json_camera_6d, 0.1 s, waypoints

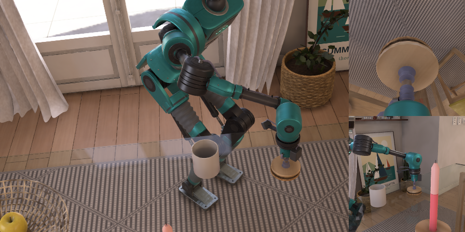R 338 151 1477, 11 74 66, 68 -54 50, 0. Camera 1143, -11 -75 -66
{"arm": {"position": [0.338, 0.151, 1.477], "rotation": [-0.726, -0.395, 0.564, 0.680, -0.538, 0.498], "gripper": 0.000}}

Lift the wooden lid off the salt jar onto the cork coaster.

{"arm": {"position": [0.339, 0.154, 1.480], "rotation": [-0.725, -0.394, 0.565, 0.680, -0.538, 0.499], "gripper": 0.000}}
